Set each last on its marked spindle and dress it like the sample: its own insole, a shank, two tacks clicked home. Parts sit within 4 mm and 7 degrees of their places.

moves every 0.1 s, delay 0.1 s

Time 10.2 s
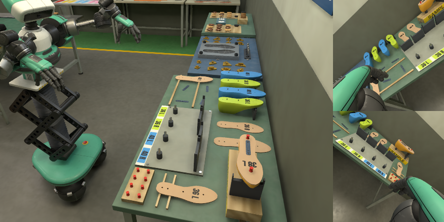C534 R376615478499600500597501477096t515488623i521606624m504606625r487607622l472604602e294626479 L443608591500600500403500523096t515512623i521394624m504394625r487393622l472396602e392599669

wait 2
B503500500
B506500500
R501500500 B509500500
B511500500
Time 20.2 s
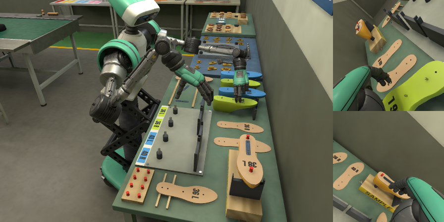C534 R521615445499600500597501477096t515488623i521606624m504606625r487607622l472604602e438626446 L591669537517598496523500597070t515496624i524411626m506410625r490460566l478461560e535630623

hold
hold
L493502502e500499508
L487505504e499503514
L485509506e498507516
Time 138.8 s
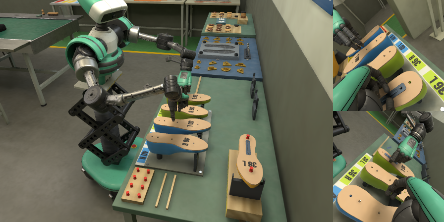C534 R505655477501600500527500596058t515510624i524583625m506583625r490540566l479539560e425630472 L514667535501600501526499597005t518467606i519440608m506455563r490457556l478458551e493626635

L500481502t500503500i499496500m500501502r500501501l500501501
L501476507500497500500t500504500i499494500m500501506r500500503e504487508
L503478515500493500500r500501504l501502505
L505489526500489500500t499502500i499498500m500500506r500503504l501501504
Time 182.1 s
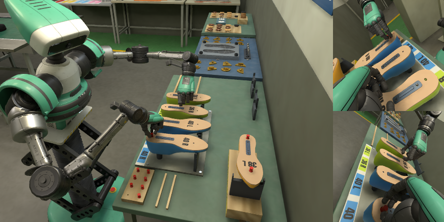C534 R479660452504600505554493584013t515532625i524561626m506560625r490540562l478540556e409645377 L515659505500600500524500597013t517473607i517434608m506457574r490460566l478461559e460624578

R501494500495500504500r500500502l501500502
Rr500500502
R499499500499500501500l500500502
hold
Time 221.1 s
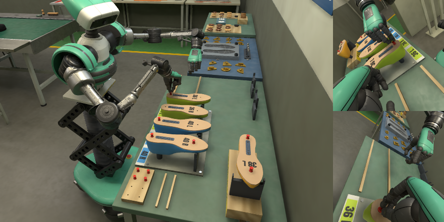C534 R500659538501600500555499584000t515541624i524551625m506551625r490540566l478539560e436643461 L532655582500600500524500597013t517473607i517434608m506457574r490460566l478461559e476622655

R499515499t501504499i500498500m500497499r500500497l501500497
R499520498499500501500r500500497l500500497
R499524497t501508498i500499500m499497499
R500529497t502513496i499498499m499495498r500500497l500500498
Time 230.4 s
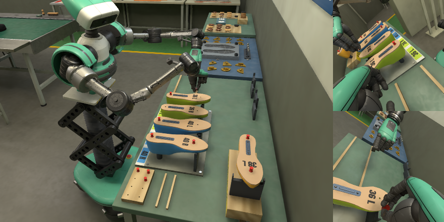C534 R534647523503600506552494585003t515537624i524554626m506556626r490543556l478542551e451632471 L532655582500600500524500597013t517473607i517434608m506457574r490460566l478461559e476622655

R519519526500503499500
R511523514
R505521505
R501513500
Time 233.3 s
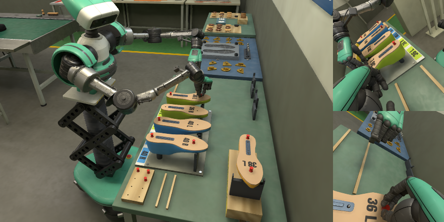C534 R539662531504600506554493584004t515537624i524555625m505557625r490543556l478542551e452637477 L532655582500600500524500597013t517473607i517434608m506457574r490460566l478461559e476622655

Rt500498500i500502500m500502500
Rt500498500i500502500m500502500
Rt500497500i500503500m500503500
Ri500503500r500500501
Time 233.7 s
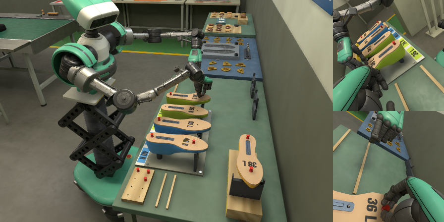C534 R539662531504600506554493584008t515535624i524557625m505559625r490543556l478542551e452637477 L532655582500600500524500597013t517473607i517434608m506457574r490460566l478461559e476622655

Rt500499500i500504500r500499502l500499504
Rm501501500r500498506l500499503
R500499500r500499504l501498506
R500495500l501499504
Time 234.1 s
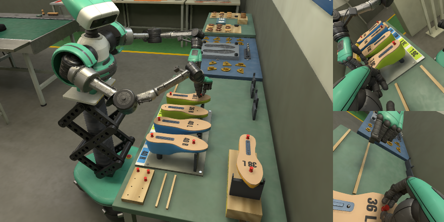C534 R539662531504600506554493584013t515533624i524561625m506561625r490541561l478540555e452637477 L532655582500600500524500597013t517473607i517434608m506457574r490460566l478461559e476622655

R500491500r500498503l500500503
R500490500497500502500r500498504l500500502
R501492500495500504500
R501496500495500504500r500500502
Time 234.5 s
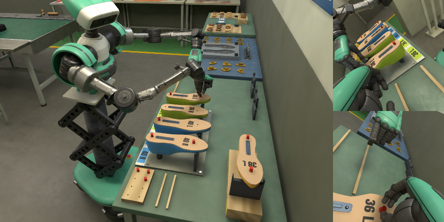C534 R539659531501600502555498584013t515533624i524561625m506561625r490539564l478539559e454634479 L532655582500600500524500597013t517473607i517434608m506457574r490460566l478461559e476622655

Rr500501501l501500501
Rr500501501
Rt500503500i500497500m500497500
Rt500505500i500495500m500495500
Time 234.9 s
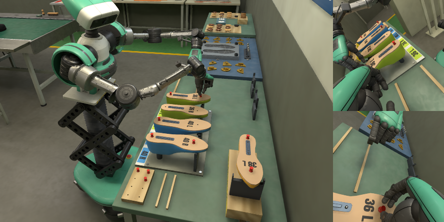C534 R539659531499600500555501584012t515533624i524561626m506561626r490540566l479539560e455633479 L532655582500600500524500597013t517473607i517434608m506457574r490460566l478461559e476622655

R500499500t500505500i500494500m500495500
Rt500505500i499494500m500494500
Rt500505500i499494500m500494500
Rt500505500i500495500
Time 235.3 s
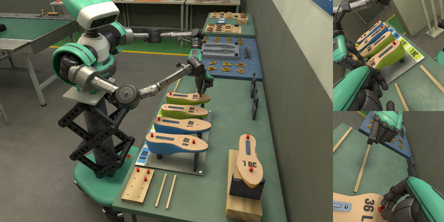C534 R539659531499600500555501584000t515540625i524554626m506553626r490540566l479539560e455633479 L532655583500600500524500597013t517473607i517434608m506457574r490460566l478461559e476622655

Rt500503499i500497499m500498499
Rt501508497i499495498m500496498r500500498l500500498
Rt501511496i498494498m499494497r500500497
Rt501505499i499497499m500497499r500500497l501500497
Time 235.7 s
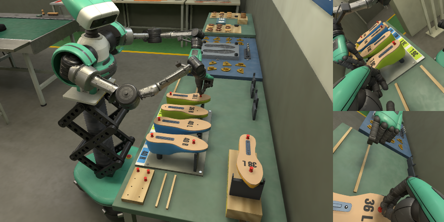C534 R539659531499600500555501584000t515543624i524551625m506551625r490540564l479540558e455633479 L532655582500600500524500597013t517473607i517434608m506457574r490460566l478461559e476622655

Rr500500497l500500498
R500501500m500498499l500500498
R500505500t500504499i500498499r500501498l500501498
R499509499
R499513499r500501500
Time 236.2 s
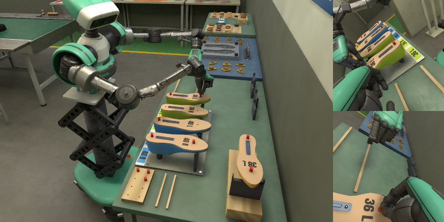C534 R540659531500600500555500584000t515542625i524550625m506551625r490540561l479540556e455633480 L532655582500600500524500597013t517473607i517434608m506457574r490460566l478461559e476622655

R499517498t501506498i499498500m500497499
R499522497t501511496i499496499m499495498r500501499
R499526496r500501498l500500498
R500526496t501509497i499498499m500496498
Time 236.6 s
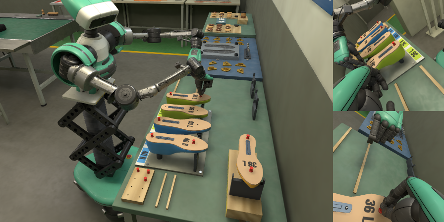C534 R539660532501600501554498584000t514542625i523548625m506550625r490541561l479541555e454634479 L531655583500600500524500597013t517473607i517434608m506457574r490460566l478461559e476622655

Rr499501498
hold
hold
R499528496t502510496
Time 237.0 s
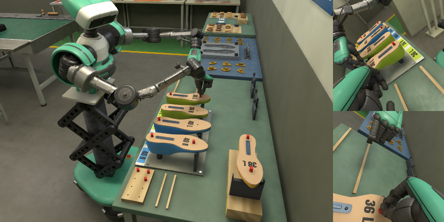C534 R539660532502600502554497584000t514541625i523547624m506550625r490542558l478541553e454634479 L531655583500600500524500597013t517473607i517434608m506457574r490460566l478461559e476622655

R499531496
Rr500500499l500501499
R499531495t502513496i499498499m500495498
R504503499500500501500r500501498l500501499 L504502499
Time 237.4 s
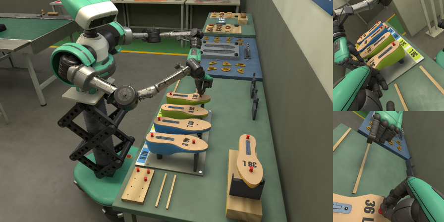C534 R539660532502600502554497584000t514541624i523547624m506549625r490542557l478541552e454635479 L531655583500600500524500597013t517473607i517434608m506457574r490460566l478461559e476622655

hold
Rt502509497i499498499m499496497
Rt502512496i499495498m499495497
Rt501512496
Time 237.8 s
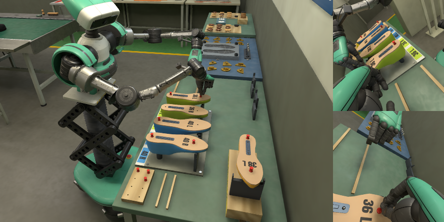C534 R540660531502600502554497584000t515542624i523549625m506550625r490543556l478542552e454634480 L532655582500600500524500597013t517473607i517434608m506457574r490460566l478461559e476622655

Rl501500499
R500503500500500500500
R499511500499500500500
R496526498498500501500
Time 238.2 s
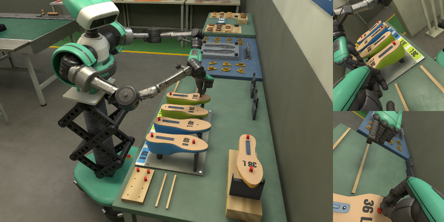C534 R540660532503600502555497584000t515543624i524549625m507550625r490543556l478542551e454635479 L531655582500600500524500597013t517473607i517434608m506457574r490460566l478461559e476622655

R495533497497500502500
R497533497
R504501500501500501500 L504502500
R505503500500500501500 L505502499
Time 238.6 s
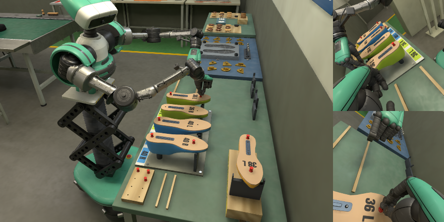C534 R539660531504600501555497584000t513545623i524549625m507552626r490543556l478542551e453635479 L530655583500600500524500597013t517473607i517434608m506457574r490460566l478461559e476622655

hold
R499505499
hold
R500501499t502509496i498496498m499495497
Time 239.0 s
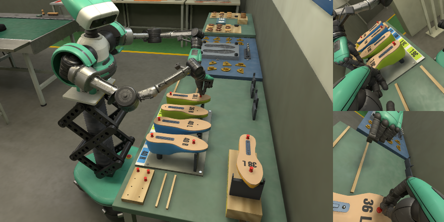C534 R540660531504600501555497584000t515544624i524549625m507551625r490543556l478542551e454635479 L531655582500600500524500597013t517473607i517434608m506457574r490460566l478461559e476622655

R500492499t501502499i499502500m499501499r500498502l501499503
R498483496t501492500i500509501m500508500r500499504l500498503
R493475489501499499500t500488501i501513501m500511500r500498508l500498507
R486479478500498500500i500510500r500499505l500499504
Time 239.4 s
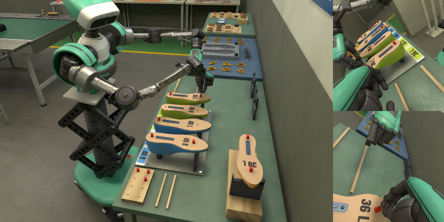C534 R540656530504600501555497584000t515541624i524554625m506555625r490541559l478540554e454634479 L532655582500600500524500597013t517473607i517434608m506457574r490460566l478461559e476622655

R479489467500497500500r500500502
R475499458501496500500r500500502l500500502
R472504454501496501500
R471503453501496501500e472504469
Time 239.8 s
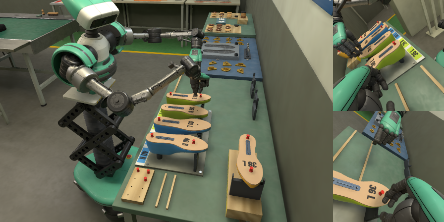C534 R530652513504600502550496586015t515532625i524562625m506562625r490541564l478539558e445636466 L532655582500600500524500597013t517473607i517434608m506457574r490460566l478461559e476622655

R471503453500496501500r500500502l501500501
R471503452500495500500
R471504453500495501500
R471504453501496501500
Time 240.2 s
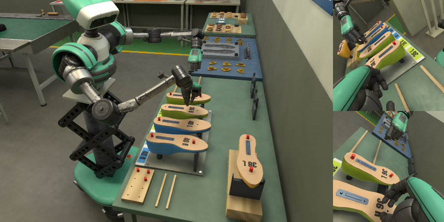C534 R518653493504600503545496589015t515532625i524562625m506562625r490541566l479539559e433637454 L532655582500600500524500597013t517473607i517434608m506457574r490460566l478461559e476622655

R471504453501496501500
R471504452501496500500
R471503453500495500500
R471503453500495501500
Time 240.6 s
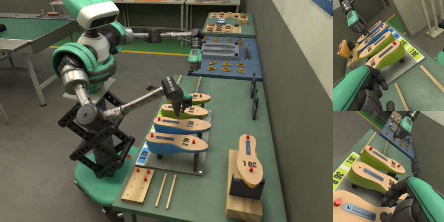C534 R506655473504600504539495592015t515532625i524562625m506562625r490541566l479539559e420636446 L532655582500600500524500597013t517473607i517434608m506457574r490460566l478461559e476622655

R472503453500496501500
R472504453500496501500e476489487
R471504454500496501500e478489489
R471503453501496500500
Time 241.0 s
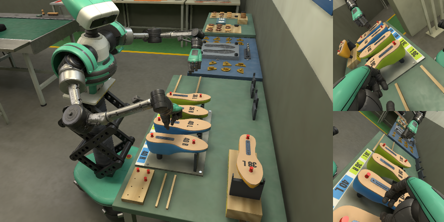C534 R494656454503600505534494594015t515532625i524562625m506562625r490541566l479539559e410633441 L532655582500600500524500597013t517473607i517434608m506457574r490460566l478461559e476622655

R472503453501496500500
R472504454500496501500
R472504455500496501500
R474506457500496500500
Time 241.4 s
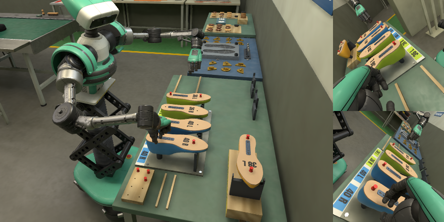C534 R483658434503600506528493596015t515532625i524562625m506562625r490541566l479539559e405630439 L532655582500600500524500597013t517473607i517434608m506457574r490460566l478461559e476622655

R476511462500496500500
R480519468500497501500
R485528475500498501500
R490536483499498501500
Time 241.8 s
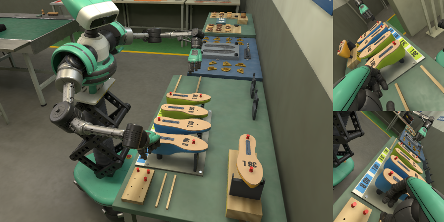C534 R474665420502600508524492597015t515532625i524562625m506562625r490541566l479539559e405629439 L532655582500600500524500597013t517473607i517434608m506457574r490460566l478461559e476622655

R494541490
R497541495
R499533499
R500521500
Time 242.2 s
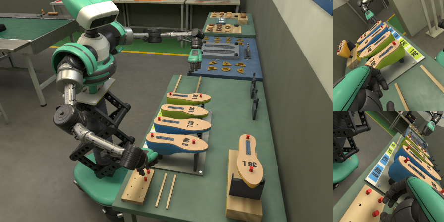C534 R472681417501600507523493597015t515532625i524562625m506562625r490541566l479539559e406633440 L532655582500600500524500597013t517473607i517434608m506457574r490460566l478461559e476622655

R500510500
hold
R500499500
hold
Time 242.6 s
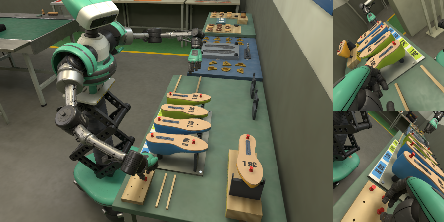C534 R472684417501600507523493597015t515532625i524562625m506562625r490541566l479539559e406634441 L532655582500600500524500597013t517473607i517434608m506457574r490460566l478461559e476622655

hold
R501505500
R501511500
R501514500
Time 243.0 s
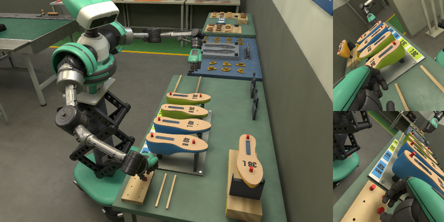C534 R473686417501600507523493597015t515532625i524562625m506562625r490541566l479539559e407635441 L532655582500600500524500597013t517473607i517434608m506457574r490460566l478461559e476622655

R500513500
R500508501
hold
hold
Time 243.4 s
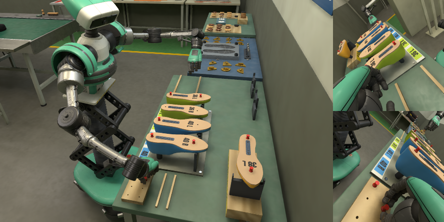C534 R473690417502600507523493597015t515532625i524562625m506562625r490541566l479539559e408636442 L532655582500600500524500597013t517473607i517434608m506457574r490460566l478461559e476622655

Rt500504500i500497500m500497500
Rt500506500i500495500m500495500
Rt500506500i500495500m500495500
Rt500506500i500495500m500495500
Rt500501500i500495500m500495500
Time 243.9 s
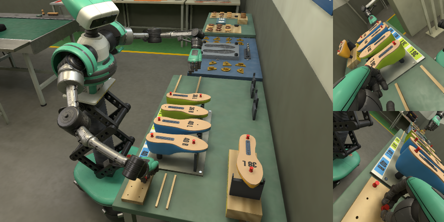C534 R473690417502600507523493597006t515536625i524558626m506558625r490541566l479539559e408636442 L532655582500600500524500597013t517473607i517434608m506457574r490460566l478461559e476622655

Rt501503498i500499499m500499499
Rt501508497i499498498m500498498r500500499l500500499
Rt501514495i499497498m500497497r500500497l500500497
R500498500t501513496i499495498m500495498
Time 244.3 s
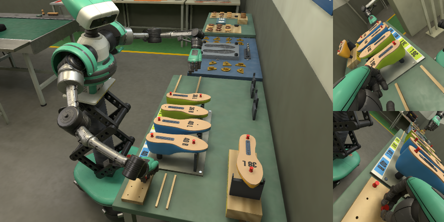C534 R473690417502600507523493597004t515538624i524557625m506556625r490541566l479539559e408636442 L532655582500600500524500597013t517473607i517434608m506457574r490460566l478461559e476622655

R500490500i499494498r500500497
R500479500r500500497l501501498e495491495
R501466501t501507498i499495499m499496498l501501498
R502457503r500500497l501501498
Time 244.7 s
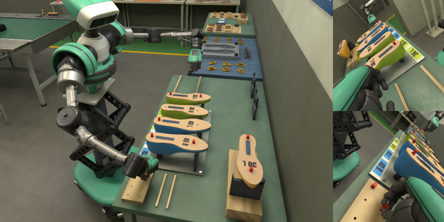C534 R473686417502600507523493597003t515539624i524557625m507556625r490540562l479540556e407634441 L532655582500600500524500597013t517473607i517434608m506457574r490460566l478461559e476622655

R507454508501501500500l500500498
R512456513501503500500m500497499r500501497l500500498
R520461519500504500500
R526467525500505500500r500501498l500501498
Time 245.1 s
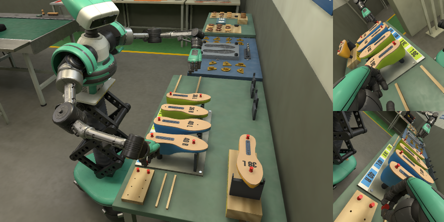C534 R476667420502600507525493597003t515538624i524557626m506556625r490541559l479540553e406630439 L532655582500600500524500597013t517473607i517434608m506457574r490460566l478461559e476622655

R532474530500505500500
R535479533501506500500t501509497r500501498
R536483534501506500500
R537484535500507500500i498494498m500496498r499501499
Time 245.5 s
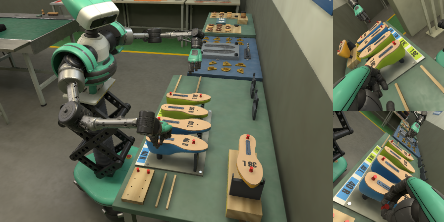C534 R488656432502600506532493595003t515538624i524557626m506556625r490542557l478541552e412630440 L532655582500600500524500597013t517473607i517434608m506457574r490460566l478461559e476622655

R537484535500507499500e522498508
R537484535500507499500t501510497e523497509
R537484535500506499500t501511496e525496511
R537485536500506500500i499493497m500496498
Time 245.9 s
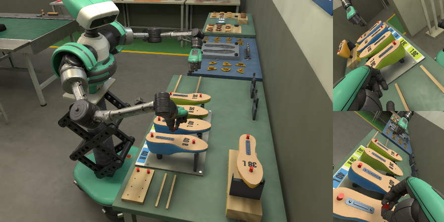C534 R506648449503600506542493590003t515538624i523557626m506556625r490542556l478541551e425629446 L532655582500600500524500597013t517473607i517434608m506457574r490460566l478461559e476622655

R537485535500507500500
R535487533501507499500
R531495530501506499500
R527505526500504499500
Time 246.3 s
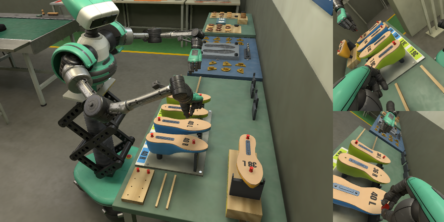C534 R521643463503600506550493586003t515539624i524557625m506556625r490542556l478541551e436627452 L532655582500600500524500597013t517473607i517434608m506457574r490460566l478461559e476622655

R521519519500503500500
R515528514500503500500
R508529508
R503522503
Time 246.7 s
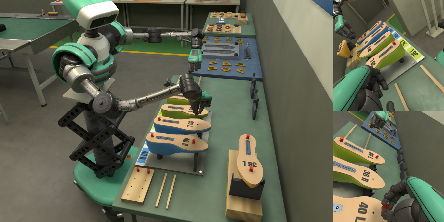C534 R529652471503600506554493584003t515539624i524557625m506556625r490542556l478541551e439630456 L532655582500600500524500597013t517473607i517434608m506457574r490460566l478461559e476622655

R500512500
R500504500
hold
hold
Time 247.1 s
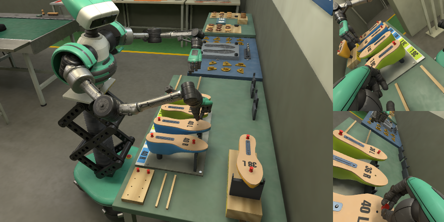C534 R529656471504600506554493584003t515539624i524557625m506556625r490542556l478541551e439632457 L532655582500600500524500597013t517473607i517434608m506457574r490460566l478461559e476622655

R499503500
R498507500
R498510500
R500510500
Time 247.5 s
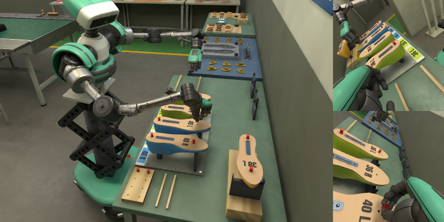C534 R529659471504600506554493584003t515539624i524557625m506556625r490542556l478541551e438633457 L532655582500600500524500597013t517473607i517434608m506457574r490460566l478461559e476622655

R500510500
R500509500
R500506500
hold
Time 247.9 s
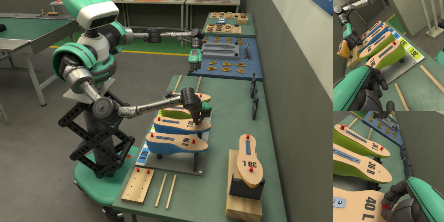C534 R529662471504600506554493584003t515539624i524557625m506556625r490542556l478541551e437634457 L532655582500600500524500597013t517473607i517434608m506457574r490460566l478461559e476622655

hold
hold
R500499503
R501499505t500508498i499495499m500497499
Rt500503500i500498500m500499500
